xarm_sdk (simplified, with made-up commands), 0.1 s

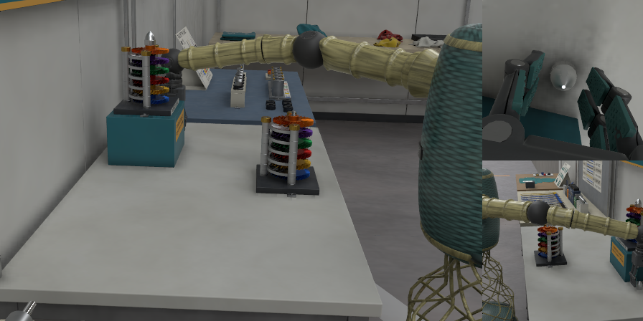R 966 -606 39, 0 0 -100, -99 -16 0, 53. Base. Camera 365 1388 579, 17 -94 -30, -98 -19 3
arm.set_servo_cartesian([966.4, -605.9, 38.6, -179.9, -0.3, -80.5])
arm.set_gripper_position(406)
base.move(0.0, 0.0, 0.0)

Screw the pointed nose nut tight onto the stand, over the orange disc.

arm.set_servo_cartesian([965.4, -606.8, 23.6, -179.9, -0.3, -80.5])
base.move(0.0, 0.1, 0.0)
